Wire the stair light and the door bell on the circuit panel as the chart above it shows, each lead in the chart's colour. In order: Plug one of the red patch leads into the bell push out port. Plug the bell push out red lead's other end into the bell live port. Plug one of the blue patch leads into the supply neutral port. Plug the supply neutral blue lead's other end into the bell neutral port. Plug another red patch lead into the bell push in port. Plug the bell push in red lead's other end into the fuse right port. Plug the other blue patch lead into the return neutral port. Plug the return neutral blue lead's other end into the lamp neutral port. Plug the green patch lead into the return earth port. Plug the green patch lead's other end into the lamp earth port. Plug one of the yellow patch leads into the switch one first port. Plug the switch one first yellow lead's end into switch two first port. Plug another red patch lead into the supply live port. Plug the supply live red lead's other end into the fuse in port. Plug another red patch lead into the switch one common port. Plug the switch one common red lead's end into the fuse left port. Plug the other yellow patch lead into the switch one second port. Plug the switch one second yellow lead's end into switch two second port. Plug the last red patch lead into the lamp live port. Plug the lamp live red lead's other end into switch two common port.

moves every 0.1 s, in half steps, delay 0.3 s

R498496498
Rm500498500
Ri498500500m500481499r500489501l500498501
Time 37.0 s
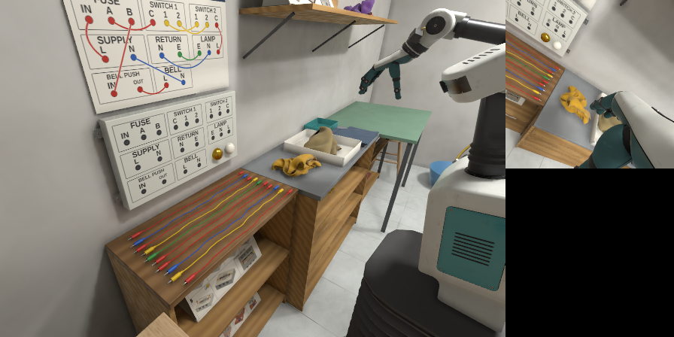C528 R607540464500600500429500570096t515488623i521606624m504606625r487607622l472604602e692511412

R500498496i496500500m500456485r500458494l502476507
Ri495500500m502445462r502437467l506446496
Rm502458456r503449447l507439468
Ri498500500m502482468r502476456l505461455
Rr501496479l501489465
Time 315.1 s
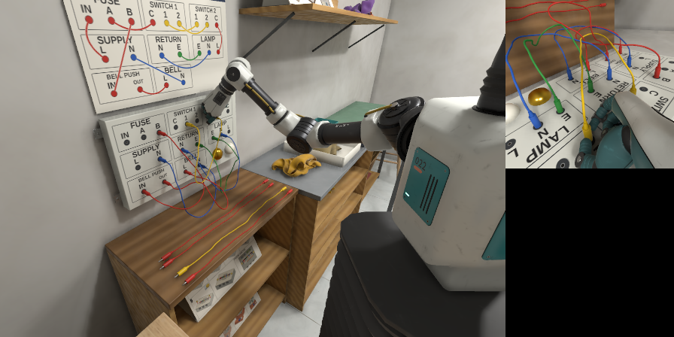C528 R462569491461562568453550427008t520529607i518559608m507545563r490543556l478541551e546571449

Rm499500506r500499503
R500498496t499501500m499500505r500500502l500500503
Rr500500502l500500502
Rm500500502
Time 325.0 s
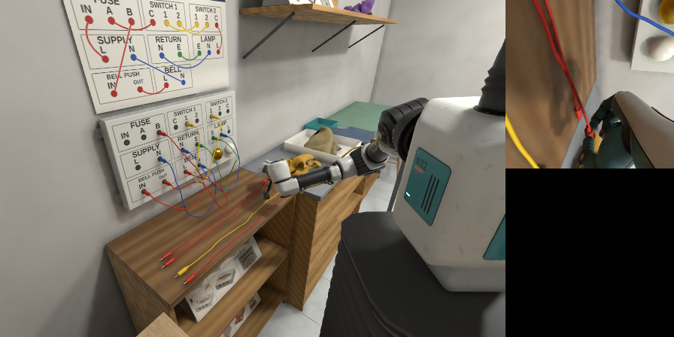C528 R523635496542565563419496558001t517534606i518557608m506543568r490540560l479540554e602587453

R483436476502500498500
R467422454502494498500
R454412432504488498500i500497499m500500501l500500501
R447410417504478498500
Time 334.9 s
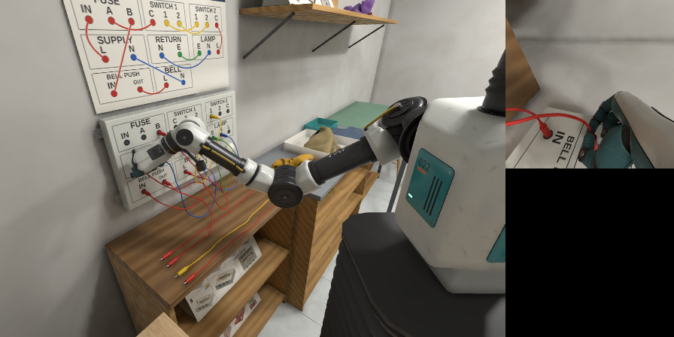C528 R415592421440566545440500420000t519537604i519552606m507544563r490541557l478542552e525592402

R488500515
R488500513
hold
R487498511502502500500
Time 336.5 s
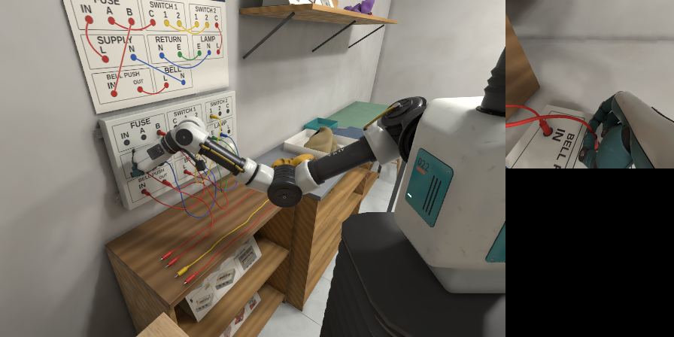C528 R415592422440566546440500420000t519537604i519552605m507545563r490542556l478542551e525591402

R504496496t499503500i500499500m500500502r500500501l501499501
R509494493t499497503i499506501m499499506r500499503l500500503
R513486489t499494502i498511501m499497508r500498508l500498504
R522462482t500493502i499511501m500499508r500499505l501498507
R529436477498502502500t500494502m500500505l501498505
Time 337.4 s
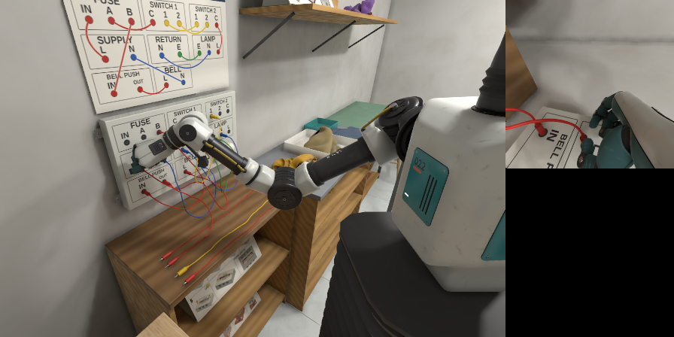C528 R418586420440565546439500421009t518530607i518564608m506543572r490540563l479539558e525593401

R552538490459528505500
R547546497461526505500
R538544504467522506500
R529538508473518505500
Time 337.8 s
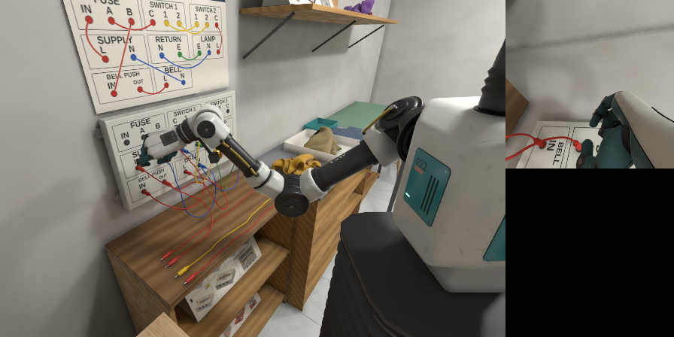C528 R429582414443572539429481432010t518529606i518565608m506543574r490540565l479539560e532600400

R517522506486510502500
hold
hold
R502498496500500500500
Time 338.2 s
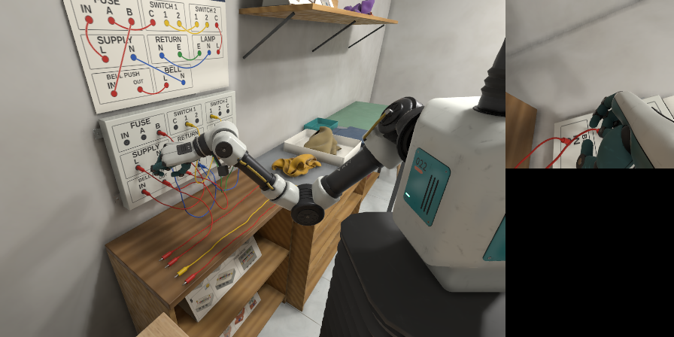C528 R438592415446579529420463453010t518529606i518564608m506543574r490540566l479539560e545609403

hold
R502496498
B499501504
B497503516
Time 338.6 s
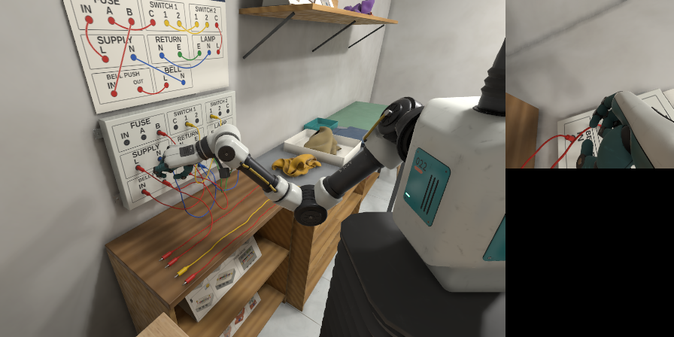C528 R438593415446579529420463453010t518529606i518564608m506543574r490540566l479539560e545609403

B494505532
B492508547
B490510558
B488511564
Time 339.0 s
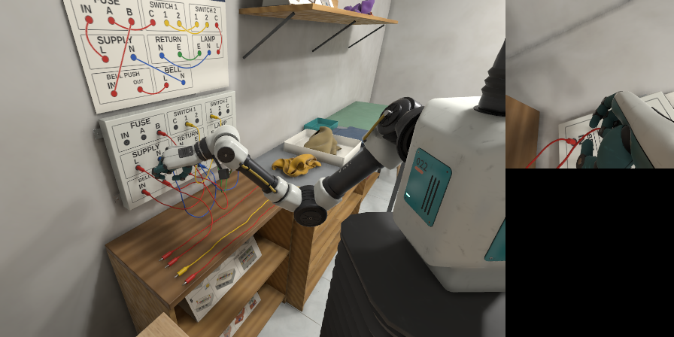C528 R437593411446579528421462452010t518529606i518564608m506543574r490540566l479539560e544609402

B488511565
B489510561
B490509552
B492507540
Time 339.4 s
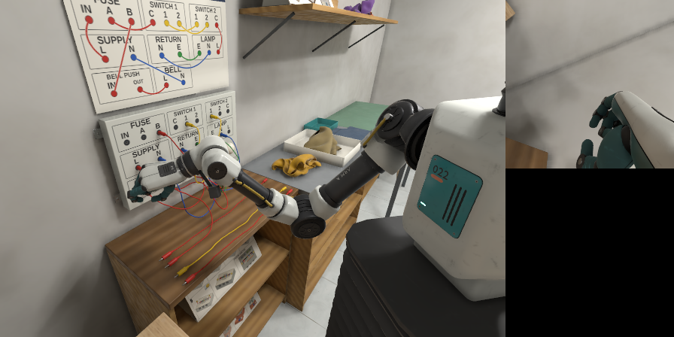C528 R432592379442579518430463439010t518529606i518564608m506543574r490540566l479539560e539609388

B496504524
hold
hold
hold
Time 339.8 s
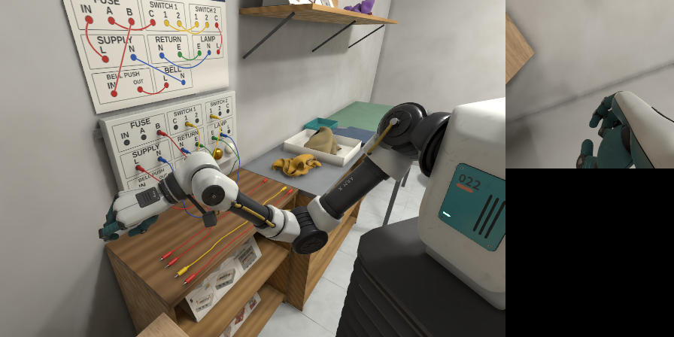C528 R432592349440579509441463429010t518529606i518564608m506543574r490540566l479539560e536609375

hold
hold
R509502505494506497500
R514510514489512495500
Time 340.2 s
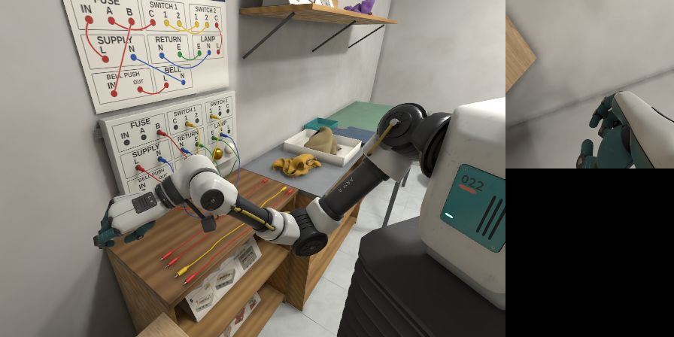C528 R431593347440579508442463428010t518529606i518564608m506543574r490540566l479539560e536609374

R521516525481518492500
R528520532477524489500
R534526538471530487500
R539532541465534486500
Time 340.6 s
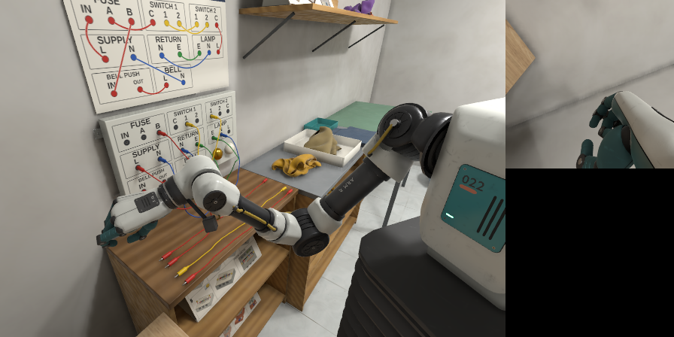C528 R433594348441581507438461432010t518529606i518564608m506543574r490540566l479539560e537610375

R541536545462536483500
R543538547462538483500
R543538547464538484500
R543540545462538483500
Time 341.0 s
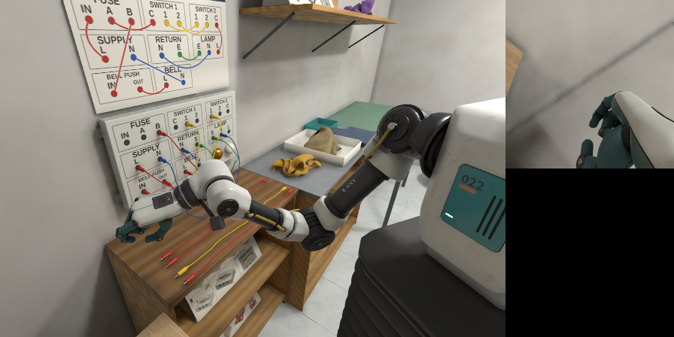C528 R441601357451587500421455458010t518529606i518564608m506543574r490540566l479539560e547615387

R541538545462538483500
R539540547462540481500
R537542547464540482500
R535544546464540484500
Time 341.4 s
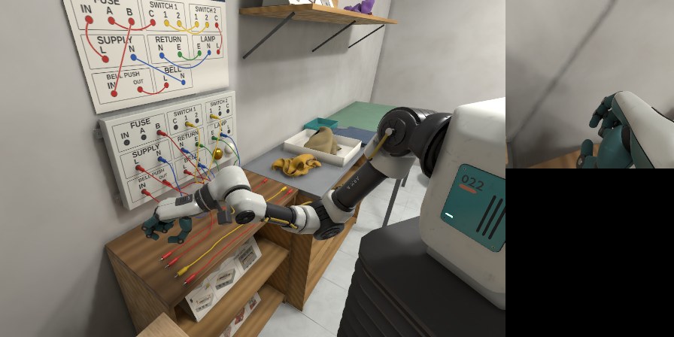C528 R448608365458590489410457488010t518529606i518564608m506543574r490540566l479539560e555616396

R531548546464538484500
R523552547464538484500
R510562550464540484500
R496570554464538484500
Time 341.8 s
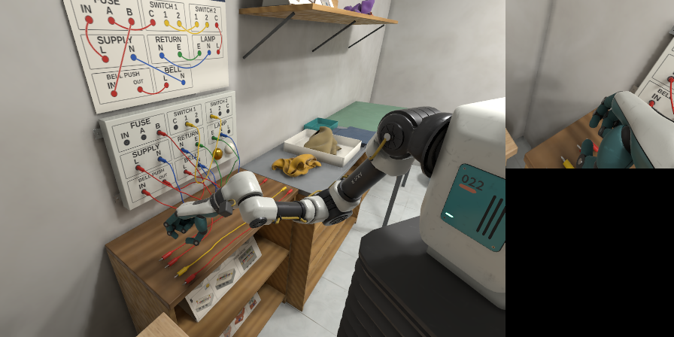C528 R456618374465590476408470523010t518529606i518564608m506543574r490540566l479539560e564613409

R474572549473528489500
R455566543485518494500
R452552529494508497500
R460536517
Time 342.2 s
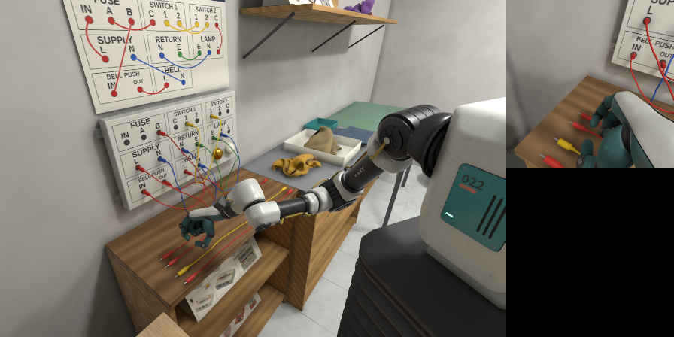C528 R458630384466586462416490553010t518529606i518564608m506543574r490540566l479539560e569609419

R475518507
hold
hold
hold
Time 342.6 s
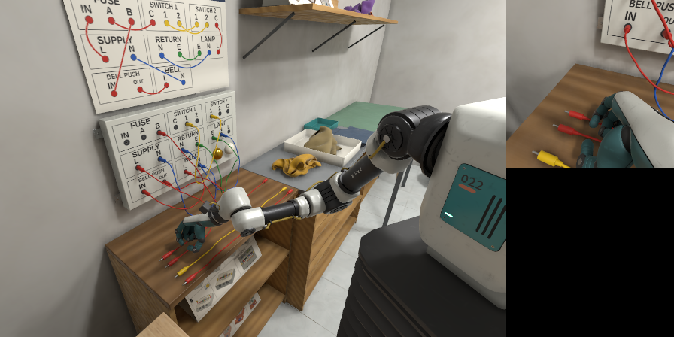C528 R449642391466584458420497559010t518529606i518564608m506543574r490540566l479539560e565610415

hold
hold
hold
R500496496
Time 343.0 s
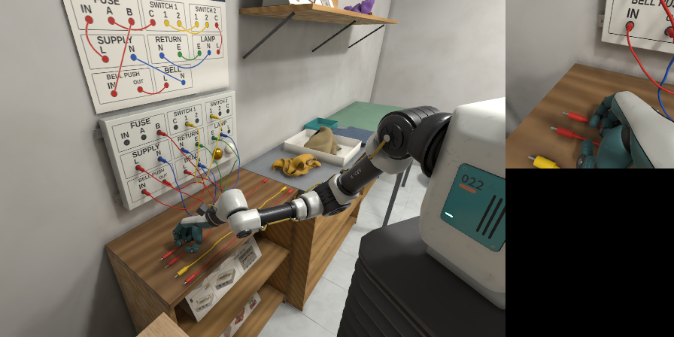C528 R448643391466584459420496559010t518529606i518564608m506543574r490540566l479539560e564610414

hold
R500496498
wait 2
R495512489
R488526478
R481528470
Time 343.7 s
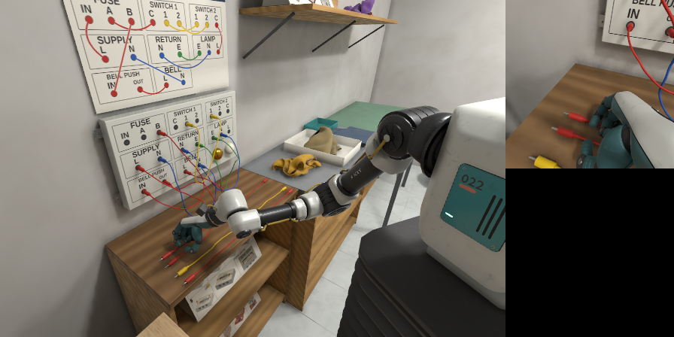C528 R448643391466584459420496559010t518529606i518564608m506543574r490540566l479539560e564611414

R480520467
R481512472
R486506478
R491500487
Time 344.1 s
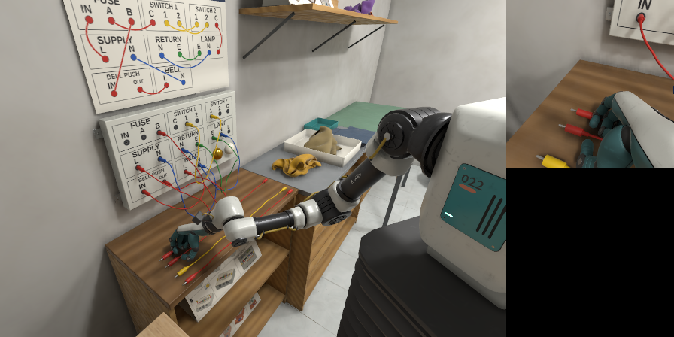C528 R445648387466584459420496559010t518529606i518564608m506543574r490540566l479539560e562614407

hold
hold
hold
Rt500500501
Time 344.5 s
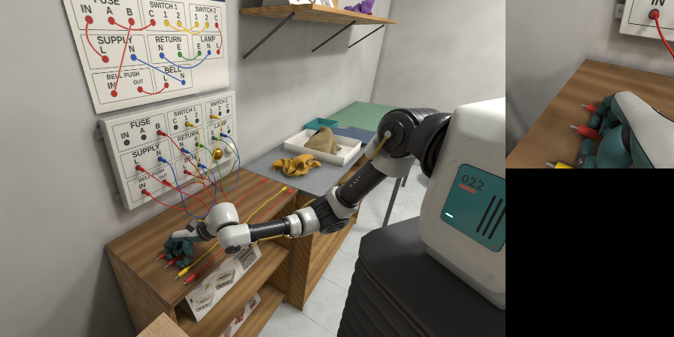C528 R442649383466584459420496559010t518530606i518564608m506543574r490540566l479539560e559616401

Rt500502501i500498500
Rt500505500i500495500
R502498498
Ri501495500
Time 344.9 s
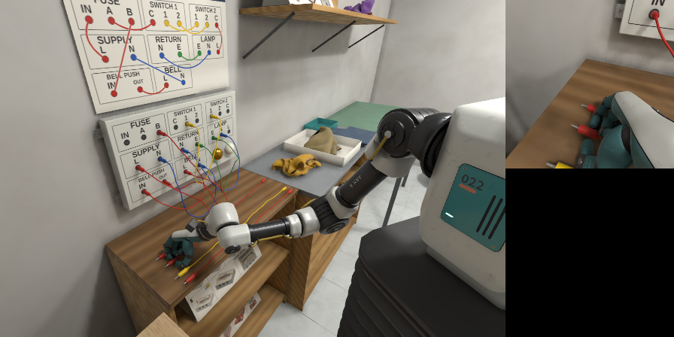C528 R442649383466584459420496559009t518530606i518564608m506543574r490540566l479539560e559616400

Ri501495500
Rt500501500i500499500
Rt500499500i500498499
Rt500503498i501495497m500500498r500500498l500501498
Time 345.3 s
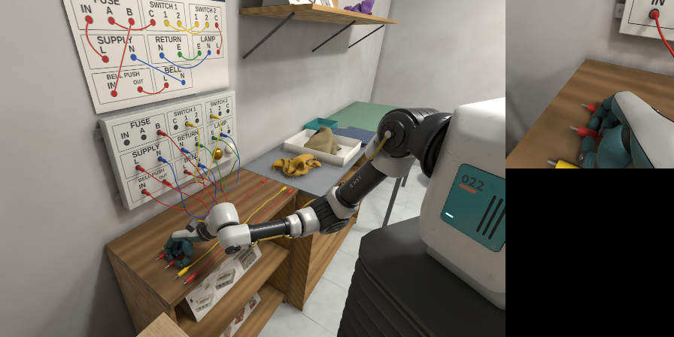C528 R442649383466584459420496559002t518534606i518559608m506543574r490540566l479539560e559616400

Rt500505497i501492496m500500497r500500497l501500497
R502484498t500505498i501494497m500500497l501501497
R502464498t500503499i500496499m500500497r500500497l501501497
R500436500498502500500t500502499i500498499m500500497r500500497
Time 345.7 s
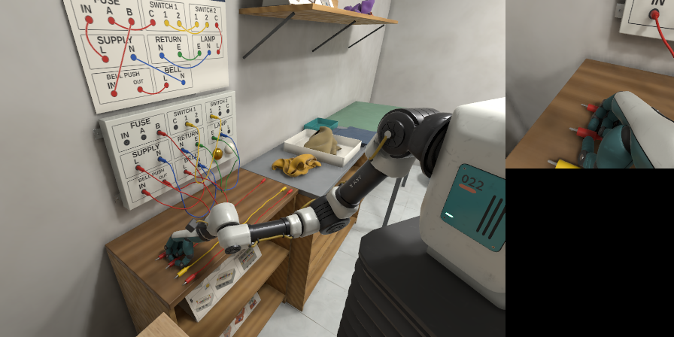C528 R442649383466584459420496559001t518534606i519557607m506543573r490540565l478539559e559616400

R500414502494506499500t500502499m500500497l500500498
R497396508484518496500m500500497r500501498l500500498
R496388516474532495500m500501498
R494392519467542492500i501496498
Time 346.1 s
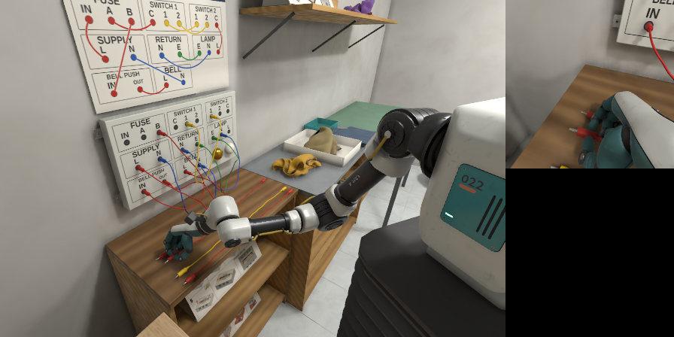C528 R442641383465584458420497560001t518534606i518557608m507543569r490540561l479540555e559615402

R493400521463546492500t500503499r500501499
R491410523463546492500t500504498i501495498m500500498r500501498l500501499
R493416523463544494500l500501498
R493418523463544494500m500500497r500501498
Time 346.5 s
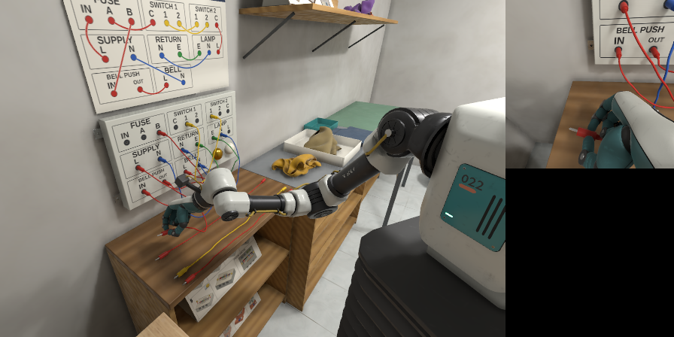C528 R441620386458577452437513576001t518534606i519557608m507544566r490541560l479540554e553609409

R493420523463546492500t501505498m500501498r500501498l500501498
R491422525463546492500i501494497
R491422525463546494500
R491426527463546494500t501506497
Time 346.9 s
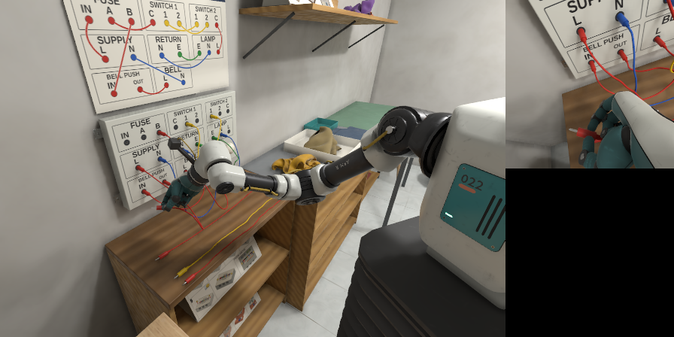C528 R439603391445566448464537586001t517534606i519556608m507544564r490542558l478541552e545601415

R491426527463546494500i501494497
R489428529463546494500t500507497
R487428529463544494500
R480432532463544494500
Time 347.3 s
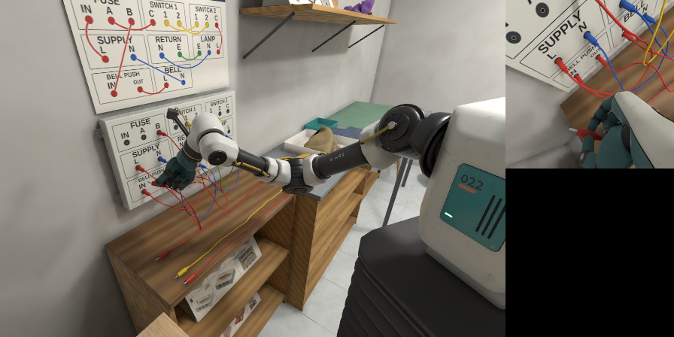C528 R436586398430554453497564577002t518534606i519556608m507545563r490543556l478542551e534591418

R473434537463544494500
R459446539466538496500
R445460542474532497500
R441480535484520498500
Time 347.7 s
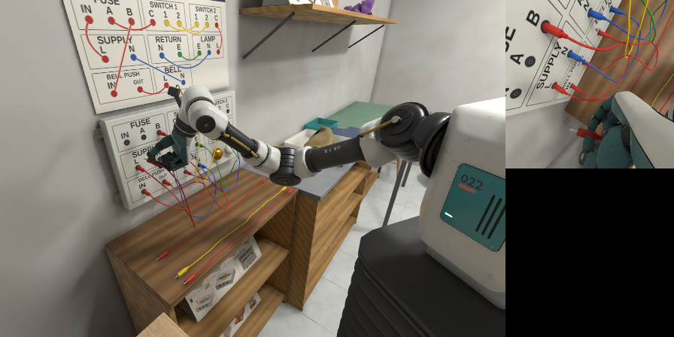C528 R432574404420547462519579558001t517535606i519556608m507545563r490543556l478542551e528584416

R449494524
R468500514
R487500505
Rt501506497r499501499
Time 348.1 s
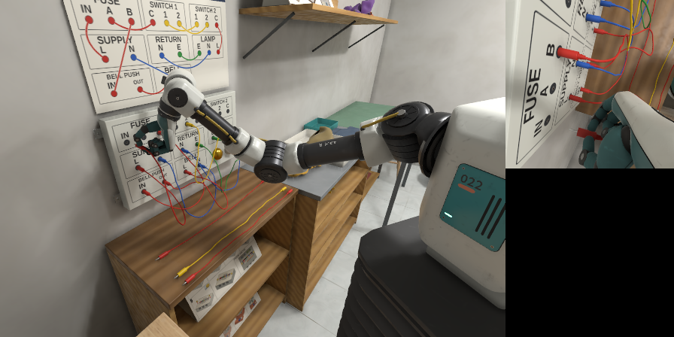C528 R420568413415543471531587539001t517535606i519556608m507545563r490543556l478542551e517576408

Rt501504498i501496498
Rt501503499i501497499m500499501r500500501l501499501
Rm500499502r500499502l501499502
Rm500499503
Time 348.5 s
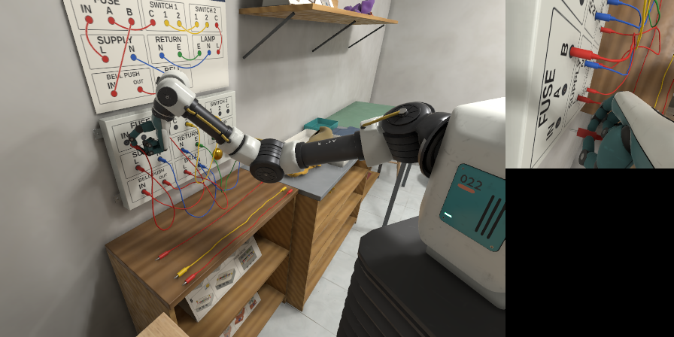C528 R417568414415543471530587539001t517535606i519556608m507545563r490543556l478542551e514573405

Rr500499502
hold
hold
hold
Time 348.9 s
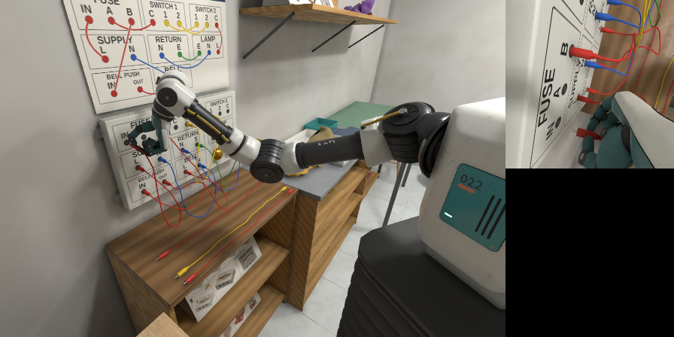C528 R417569414415543471530587540001t518534606i519557609m507544565r490542558l479541553e514573405

hold
R495498507495502493500
R486498514489506487500
R486498512491504489500
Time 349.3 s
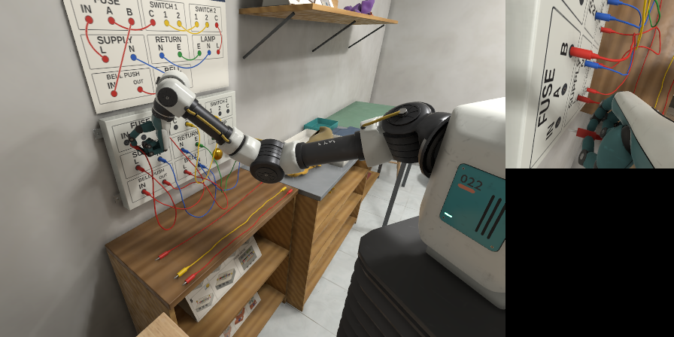C528 R417569414415543471530587540001t518534606i519557609m507544566r490542559l479541553e514573405

R493498505i500496498m500500501l500499501
R498496504
R498494504
R498494504
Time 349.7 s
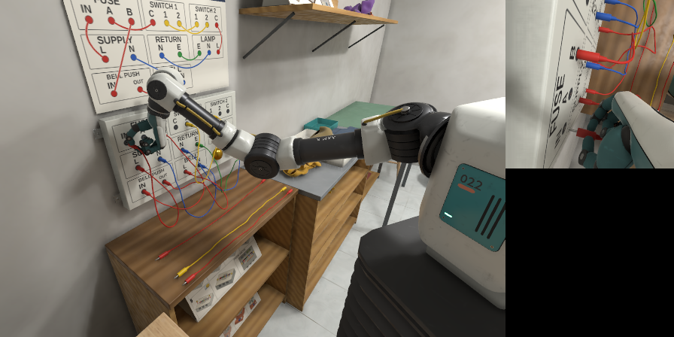C528 R414569416417547470537586534001t518534606i519557609m507544566r490542559l479541553e511568402

R498496502
R498496502
R498496502
hold
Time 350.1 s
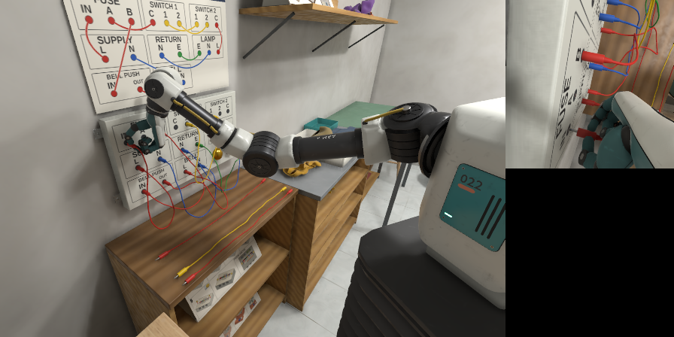C528 R413569417417547470537586534001t518534606i518556608m507544567r490542559l478540554e510566401

hold
hold
Rt501505498i501495497m500500499r500500499l500501499
Ri501494497m500501498r500501498
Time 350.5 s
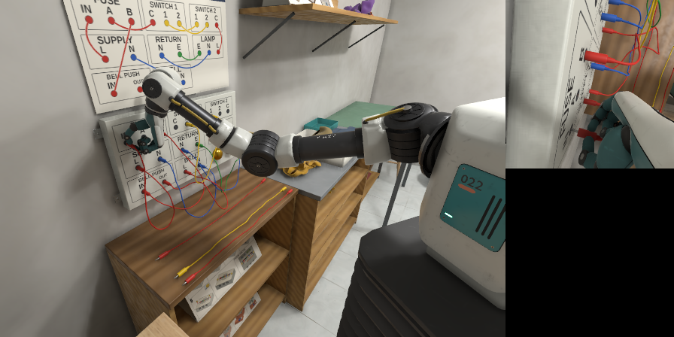C528 R413569418417547470537586535001t517534606i518556608m507544567r490542559l478540554e509565400

R502496500t501506497m500500497l501501498
R500496502t501507497i501493496m500501497r500501498l500501498
hold
hold
